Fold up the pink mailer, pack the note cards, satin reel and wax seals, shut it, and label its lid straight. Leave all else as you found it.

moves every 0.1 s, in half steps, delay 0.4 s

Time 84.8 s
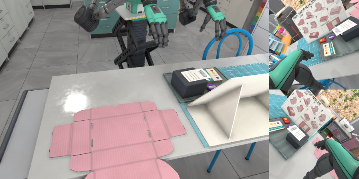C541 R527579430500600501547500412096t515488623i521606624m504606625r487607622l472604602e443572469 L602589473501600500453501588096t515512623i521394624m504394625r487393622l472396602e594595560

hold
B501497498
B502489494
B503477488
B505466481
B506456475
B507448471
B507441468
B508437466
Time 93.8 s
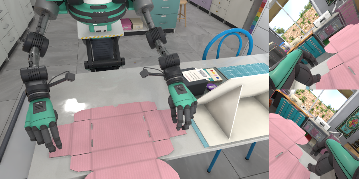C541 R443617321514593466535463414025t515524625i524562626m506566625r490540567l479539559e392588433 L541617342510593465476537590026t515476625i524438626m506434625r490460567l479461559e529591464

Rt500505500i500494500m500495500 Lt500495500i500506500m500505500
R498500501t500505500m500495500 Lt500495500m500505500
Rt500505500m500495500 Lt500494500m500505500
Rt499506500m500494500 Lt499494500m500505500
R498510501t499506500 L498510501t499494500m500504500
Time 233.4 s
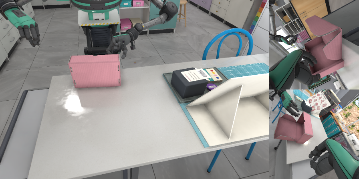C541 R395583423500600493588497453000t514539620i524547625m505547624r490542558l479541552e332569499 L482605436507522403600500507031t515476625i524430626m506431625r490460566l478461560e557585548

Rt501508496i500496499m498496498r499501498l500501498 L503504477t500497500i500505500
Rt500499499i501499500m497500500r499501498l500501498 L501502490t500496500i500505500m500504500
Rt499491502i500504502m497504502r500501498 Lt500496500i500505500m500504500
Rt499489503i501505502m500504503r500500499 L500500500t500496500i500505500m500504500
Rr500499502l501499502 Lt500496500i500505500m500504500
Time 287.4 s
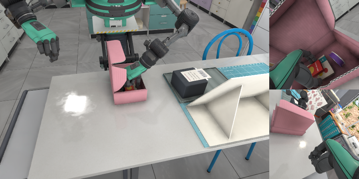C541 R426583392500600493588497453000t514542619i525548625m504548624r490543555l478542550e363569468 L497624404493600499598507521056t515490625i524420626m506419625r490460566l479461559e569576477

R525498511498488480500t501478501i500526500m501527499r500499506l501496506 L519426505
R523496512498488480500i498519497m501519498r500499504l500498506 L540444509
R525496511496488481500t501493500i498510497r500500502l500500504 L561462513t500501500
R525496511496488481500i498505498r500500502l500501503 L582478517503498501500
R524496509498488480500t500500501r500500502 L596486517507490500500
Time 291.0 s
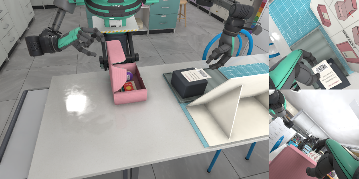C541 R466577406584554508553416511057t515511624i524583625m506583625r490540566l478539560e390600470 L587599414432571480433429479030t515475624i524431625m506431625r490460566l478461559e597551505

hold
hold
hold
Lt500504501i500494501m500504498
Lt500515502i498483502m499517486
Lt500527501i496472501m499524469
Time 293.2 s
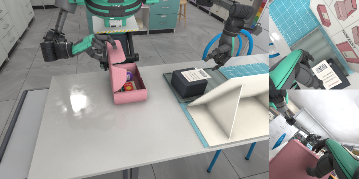C541 R477586407581558508557419512053t515513624i524581625m506582625r490540566l478539560e394602470 L587599414432571480432429480045t515496625i515416625m506456574r490460566l478461559e597551505

R545518508492500545500t500504500l500500498 Lt500490500
R545522508492500545500m500498500r500501498l500501498 Lt501497499i501506499
R543526510490500543500r500501498l500501498 Lt502484497i503520495m500500498r500500498l501500499
R539530507490500543500r500501498l501501498 Lt500498500i499500500m500500501r500500501l501500500
R535532507490502543500t500501500r500501497l500501498 Lt500492499i500505499m500500499r500500499
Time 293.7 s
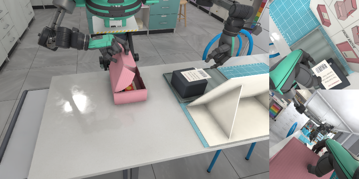C541 R489591410552585505584448517041t515520624i524576625m506576625r490540563l479539557e395592457 L587599414432571480432429480025t515482624i515429625m506456574r490460566l478461559e597551505

R529530506491502540500t500499500i500498500m501500500 Lt499504502i498489503m500500501r500500501
R518518503494500525500t500497500i500499500r500500499 Li499494501
R504508500m500501500r500500501l501499501
Rt500497501r500499502l501499502
Rr500499503 Li500499500
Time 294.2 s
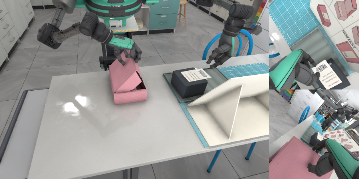C541 R497598411518598499596483520039t515522624i524576625m506576625r490541560l479541555e403585448 L587599415432571480432429480012t516473623i516437624m506456574r490460566l479461559e597551505

R500500500500500500500i499499500l500499502
Rr500500502
R503504501499500505500t500506499i499496500m500498500
R505510501496502514500
R510516501494502522500t500507499i500495500m500496500
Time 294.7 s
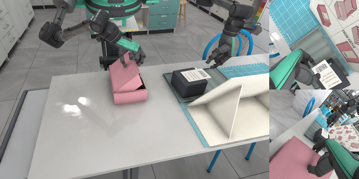C541 R499600412507600496598494520044t515518625i524577625m506577625r490540562l479540556e407583446 L587599415432571480432429480017t515476625i515431625m506456574r490460566l479461559e597551505

R513520502495502526500t501507499i500495499
R514522504495500526500m500496499
R514524504495500526500t501506499i500495499
R514524504495500524500i500496500r499500499
R513526502494500522500m500498500l500500499
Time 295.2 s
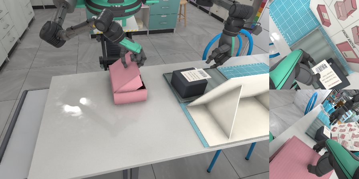C541 R500603412495600494598507519040t515520624i524575626m506575625r491541563l479539557e412580443 L587599415432571480432429480017t515476625i515431625m506456574r490460566l479461559e597551505

R510520501495500515500
R505510501r500501499l500501499
Rr500501498l501501499
Rm500499500r500501498l501501498
Rt500505500i499498499r500501497
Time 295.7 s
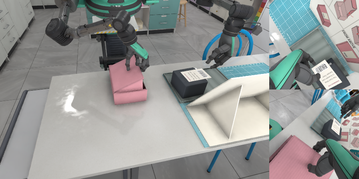C541 R502609412472596490594529518037t515521624i524573626m506573625r490541562l478539557e420577441 L587599414432571480432429480017t515476625i515431625m506456574r490460566l479461559e597551505

R503502501501500497500t500502500i500499500m500499500r500500499l500500499
R505504501503500494500t500501500i501500500m500500499r500500501l500500501
R508506502503500489500t500500499i500501500m500501500
R510506501503500489500t500500499i500501500m500502500
R511506503503500489500t500500499i500502500m500503500
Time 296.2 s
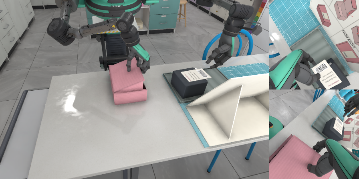C541 R503609412471595489594530518037t515521624i524573626m506573625r490542560l479541554e421577441 L587599414432571480432429480017t515476625i515431625m506456574r490460566l479461559e597551505

R511506503501500490500t500501500i500503500m500503500
R511508503502500492500t500497500i500507500m500506500r500499501l500499501
R511510503501500495500t500495501i500508500m500507501r500500502l500500502
R511514503501500495500r500500502l500500502
R508518502501500495500t501498501r500500502l500500502
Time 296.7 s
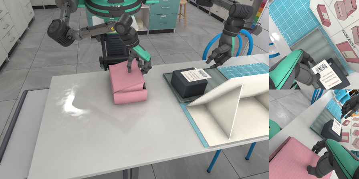C541 R505611413479597491596522519045t515515624i524575626m506576625r490542561l478541555e420580442 L587599414432571480432429480017t515476625i515431625m506456574r490460566l479461559e597551505

R505518501501500495500r500500502
R503516501501500495500t501502500
R500512500r500500502l501500501
R499508498501500497500t501504500r500499501
Rt501505500r500499501l501499501
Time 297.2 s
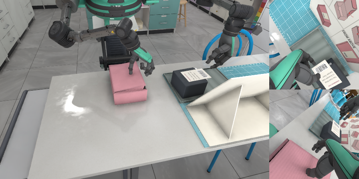C541 R508614413484598492597517519061t515507625i524583626m506583626r490541564l478540558e420582443 L587599415432571480432429480017t515476625i515431625m506456574r490460566l479461559e597551505

Rt501506500
hold
Rt501507500
hold
R497486499t500507500
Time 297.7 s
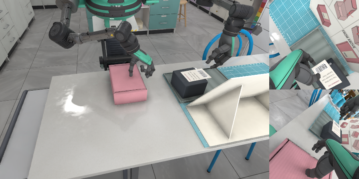C541 R508616413486599492597515519061t515507624i524583626m506583626r490540566l479539559e419583444 L587599414432571480432429480017t515476625i515431625m506456574r490460566l479461559e597551505

R491456501501500497500
R476436498t499505500i500495500m500495500
R456438496502500496500t499504500
R433450493505500492500t500504500m500494500
R412460492506500490500t500504500i500495500m500494500
R397468491507500491500i500494500m500494500
R392470490507500491500t500504500m500494500
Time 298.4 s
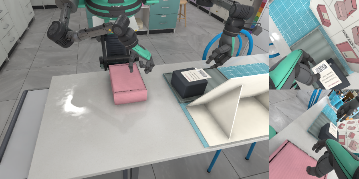C541 R506608413487599492597514519053t515515624i524582626m506582626r490540566l479539559e418581443 L588599414432570480433429480017t515476625i515431625m506456574r490460566l479461559e597551505

R393472489507500491500t500504500i500494500m500494500
R393470489508500490500t500504500i500494500m500494500
R417476493t500504500i500494500m500494500e439486522
R459488497502500496500t500504500i499494500m500494500
R490498499t500505500i500494500m500494500
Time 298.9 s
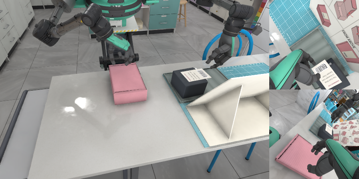C541 R484597411495600496598505519038t515520625i524574626m506572626r490540566l479539559e399580446 L587599414432570480433429480017t515476625i515431625m506456574r490460566l479461559e597551505

Rt500505500i500494500m500494500
Rt500505500i500494500m500494500
Rt500505500i500494500m500494500
Rt500505500i500494500m500494500
Rt500505500i500493500m500494500
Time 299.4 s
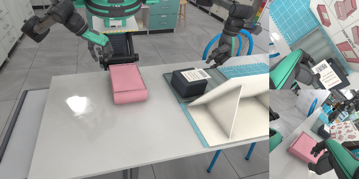C541 R468593410501600499598499519023t515526625i524565626m506563626r490540566l479539559e386578451 L587599415432571480432429480017t515476625i515431625m506456574r490460566l479461559e597551505

Rt500505499i500493499m500495499
Rt500506500
L500508500
Rt500504500 L499528498
Rt500504500i500501500 L499544498
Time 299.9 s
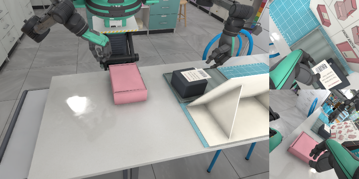C541 R468593410501600500598499519006t515534625i524555626m506554626r490540566l479539559e386578451 L587599414432571480432429480017t515476625i515431625m506456574r490460566l479461559e597551505

Rt501511496i498495498m500495497r500500499l500500499 L499548498
Rt503525488i496488495m499488493r500500497l500500498 L496538498
Rt504532483i495483493m498484491l501500497 L488524495
Rt503522489i497488495m499489494r500500497l501501497 L483512494
Rt502512495i498492497m500495498r500500497 L480504493
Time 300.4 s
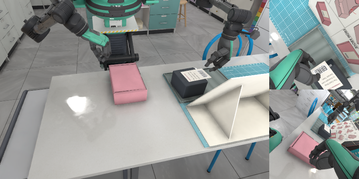C541 R468593410501600500598499519000t516540625i524551625m506551625r490540566l479539559e386578451 L587605414432571480432429480017t515476625i515431625m506456574r490460566l479461559e597553504

Rt500503498i499497499m501500500r500500497l500500498 L484500496
Rt499498500i500499500m501503502r500500497l500500498 L489498497
Ri500499500m500502501r500500497l500500498
Rr500501499l500501499
Rr500502500 Lt500496499i500502500
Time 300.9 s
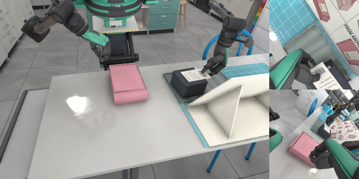C541 R468593410501600500598499519000t515545623i524550625m504546623r490540562l479540556e386578451 L584610413432571480433429480017t515476625i515431625m506456574r490460566l479461559e596555503

Rt499501499l500500501 Lt500493499i500504500
Lt500494500i500504500
Rr500500501 Li500505500
Lt500497500i500505500
Ri499498499 Lt500496500i500505500
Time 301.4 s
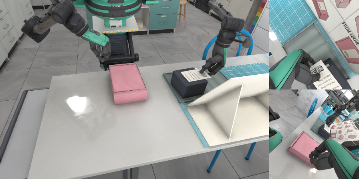C541 R468593410501600500598499519000t516542623i524551626m505548624r490541559l479540554e386578451 L583610412432571480432429480015t515474624i515432625m506456574r490460566l479461559e596555503

Lt500495500i501505500
Lt500496500i501505500
Lt500495500i501505500
Lt499500500i500505500
Li500506500
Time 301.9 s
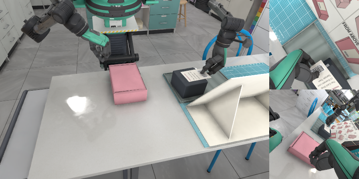C541 R468593410501600500598499519000t516542623i524550626m505548624r490542560l478540554e386578451 L583610412432571480432429480003t515466624i516440626m506457574r490460566l479461559e596555503

Rt499501500 Lt500498499i500505499
Lt501492498i501506498m500500499r500500499
Lt502487496i502509496m500500497r500500497l500500498
Lt501487496
L497500499m500500497r500500497l500500497
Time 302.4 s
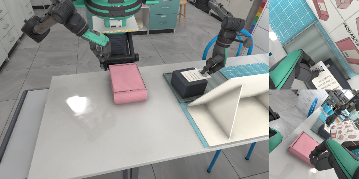C541 R468593410501600500598499519000t516542623i524550625m505548624r490542560l478540554e386578451 L583610413432571479432429479002t515466625i516443627m506457574r490460566l479461559e596555503

Li501504498m500500497r500500497
Lt501488496i500505498m500500497l501499498
Lm500500497r500500497l501499498
L500500500t501490497m500500497l500499498
Li501506498m500500497r500499497l500500498
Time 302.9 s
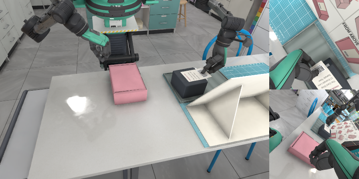C541 R468593410501600500598499519000t515542623i524550625m505548624r490542560l478540554e386578451 L583610412432570479433429480000t515463624i517448624m506456570r490460562l479461556e596555503

L500500500
L500500500t502490497m500500497r500499498l500499498
hold
Ri499498499 L500500500m500499498r500499498l500499498
L500498500
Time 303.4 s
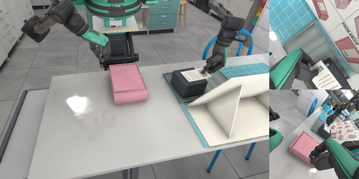C541 R468593410501600500598499519000t515542623i524550625m505548624r490542560l478540554e386578451 L583609412432570479433429480000t515462624i517448624m506456566r490459558l479460553e596555503

hold
Lr499499499
hold
hold
hold
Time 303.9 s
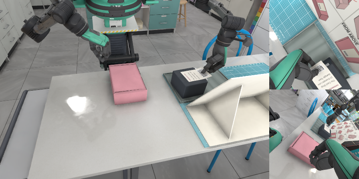C541 R468593410501600500598499519000t515542623i524550625m505548624r490542560l478540554e386578451 L583609412432570480433429480000t515461624i517448624m506455563r490458556l478458551e596555503

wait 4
L498482501
L496460500
L495446499r500499500
L494440497e500478496
L492434498e500476493
L492428498e499476491
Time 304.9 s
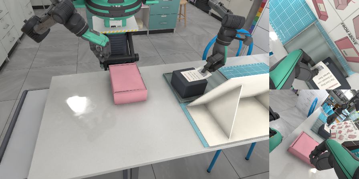C541 R468593410501600500598499519000t515542623i524550625m505548624r490542560l478540554e386578451 L582607412432570480433429480000t516460624i517448624m506455563r490458556l478458551e596554503

L494426497
L494424497500500500500
L497452499
L498482501
L500498500
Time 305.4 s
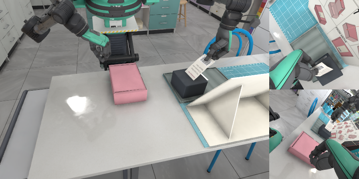C541 R468593410501600500598499519000t515542623i524550625m505548624r490542560l478540554e386579451 L581588412432571479432429480000t516460623i517448624m506455563r490457556l478458551e596548501

hold
L493500500
L450504497498502508500
L404508492496504514500
L382510489496504516500
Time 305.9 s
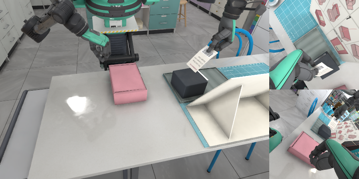C541 R468593410501600500598499519000t515542623i524550625m505548624r490542560l478540554e386579451 L580582412432571479432429479000t516460623i517448624m506455563r490457556l478458551e596547500

L378510491494504517500e493510483
L380514497494504517500
L383516502496506516500
L383522511497506518500
L384526520497504518500
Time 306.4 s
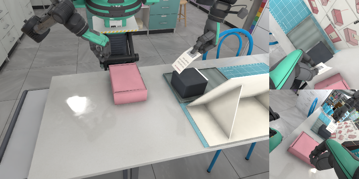C541 R468593410501600500598499519000t515542623i524550625m505548624r490542560l478540554e386579451 L560583410426564479439423483000t516459623i517448624m506455563r490457556l478458551e595549499

L385530526496504516500
L388530527496504516500e492520491
Rt499502500 L397528526496504514500e490518487
L411524522496504514500e487518487
L439516515
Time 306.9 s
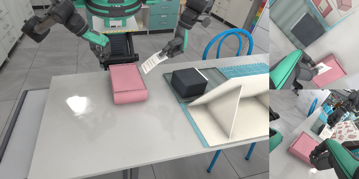C541 R468593410501600500598499519000t515542623i524550625m505548624r490542560l478540554e386579451 L526589413415550481452413489000t516459623i517448624m506455563r490457556l478458551e592555495

L466510509499502505500
L486504504
L497502502
hold
hold
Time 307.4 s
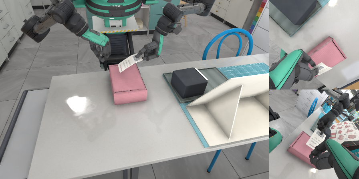C541 R468593410501600500598499519000t515542623i524551625m505549624r490542560l478540554e386578451 L506594418411541482460409492000t516459623i517448624m506455563r490457556l478458551e590559492

L488512500505498501500
L476524498508496502500
L474530499510494501500
Rt499501499 L483530499508494502500
L491528501
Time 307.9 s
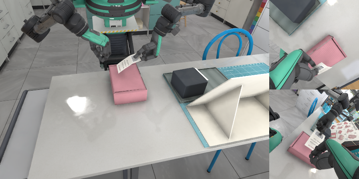C541 R468593410501600500598499519000t515542623i524551625m505549624r490542560l478540554e386578451 L505595418410541482460409492000t516459623i517448624m506455563r490457556l478458551e590559492

L499528503503498501500
L505526501
L508522502
L508516502
L505512501
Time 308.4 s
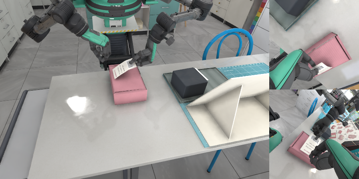C541 R468593410501600500598499519000t515542623i524551625m505549624r490542560l478540554e386578451 L500603418410540482462409484000t516459623i517448624m506455563r490457556l478458551e587563489

hold
hold
hold
hold
hold
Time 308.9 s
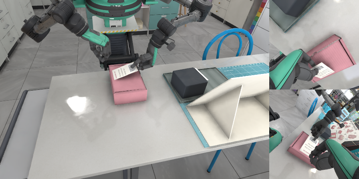C541 R468593410501600500598499519000t515542623i524551625m505549624r490542560l478540554e386578451 L502608418410541482462409483000t516459623i517448624m506455563r490457556l478458551e587564490

L498498501
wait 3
R522526506 L501498502
R542554512501498502500
R550566514
R545558513
R531550509
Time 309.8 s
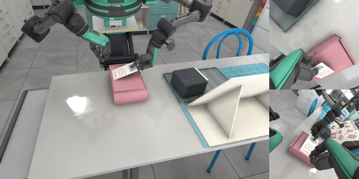C541 R468593410501600500598499519000t515542623i524551625m505549624r490542560l478540554e386578451 L502607418410541482462409483000t516459623i517448624m506455563r490457556l478458551e587564490

R517540506
R509532504501500497500
R501526502
R500522500
R500518500
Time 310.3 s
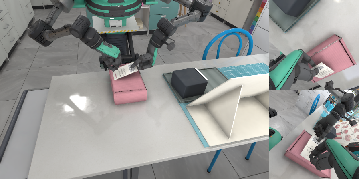C541 R478607413500600500598500520000t515542623i524551625m505549624r490542560l478540554e392584452 L502607418410541482462409483000t516459623i517448624m506455563r490457556l478458551e587564490

R498516501
R497516499 Lt501494498i501504499
R497516499i500499500 Lt500498499i500502499
Lt500501500i500500499
Lt500502500i500499499
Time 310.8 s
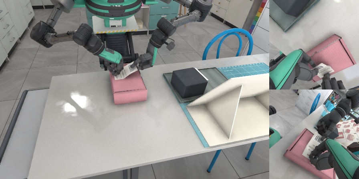C541 R479613413501600500598498520000t515542623i523550625m505549624r490542560l478540554e392587454 L502607418410541482462409484000t516459623i517448624m506455563r490457556l478458551e587564490

Lt500503500i500498500
Rt499501499 Lt500503500i500498500
Lt500506500i499494500m500500502r500501501l500501501
Lt500507501i499491501m500501505r500500503
Ri500501500m501500500 Lt500507501i498490501m500501503r500502506l501502505
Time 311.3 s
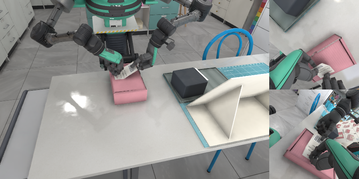C541 R480613413502600500598498520000t515541623i523549625m505549624r490542560l478540554e392587454 L502607419410541482462409483000t516460623i517446624m506455563r490457556l478458551e587564490

Li498491501m500502505r500501504l501501504
Lm500502504r500502506
Lm500501504r500501505l500500502
Lr500501503
L499500498i499500500m500500502r500500502l500500502
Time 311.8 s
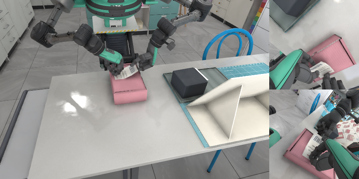C541 R480614413502600501598498520000t515541623i523548625m505549624r490542560l478540554e392587454 L502607418411541481462409484007t515468624i516438625m506456567r490458559l478460553e587564490

Lm500500502
L499498498i500501500l500500502
Li500502500m500499501
L499496498i500503500m500499501
Li500503500l501500501
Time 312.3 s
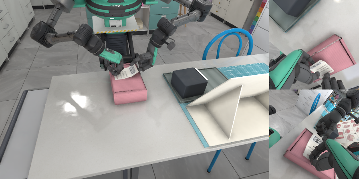C541 R480614413502600501598498520000t515541623i523549625m506549624r490542560l478540554e392587454 L502607418411541481462409484011t515470624i515432625m507458572r490460565l478460557e587564490

Li500503500
Ri501501500m499500500
Rt499501499
hold
Li500501499
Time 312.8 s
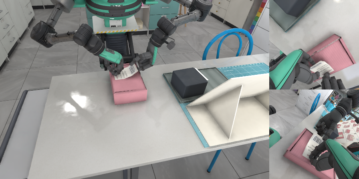C541 R480614413502600500598498520000t515541623i523549625m506549624r490542560l478540554e392587454 L502606419410541482462409484010t515470624i515434626m507457573r490460566l478461559e587564490

hold
hold
Ri500500501 L500502496
Rt499502500m501500500
hold
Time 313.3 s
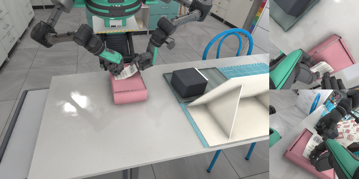C541 R480614413502600500598498520000t515540622i524549624m505549624r490542560l478540554e392587454 L502606419410541482462409483009t515470624i515436625m507457574r490460566l479461559e587564490

Rt500502500
hold
Li500499500
L502500499
L510500501i500499501
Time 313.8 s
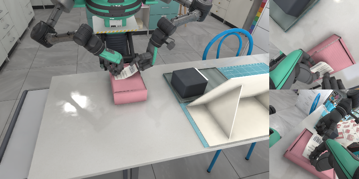C541 R480614413502600500598498520000t514540623i523548625m506549624r490542560l478540554e392587454 L502607418410541481462409483009t515470624i515436625m507457574r490460566l479461559e587564490

L520500502
L526500505
R496516500499504503500 L531500505
L538500505
R496516500501504502500 L546500507
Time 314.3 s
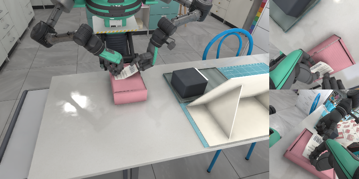C541 R480614413502600500598498520000t515540623i523548625m506549624r490542560l478540554e392587454 L503607418411541481462409483009t515470624i515436625m507457574r490460566l479461559e588564490

R496516500502506503500 L553500511
L553502511
Rt500507498i500499499m499497499r499500498l500501499 L534502506
R496516500501502502500t500502499i500501500m499500500
Rr500500499
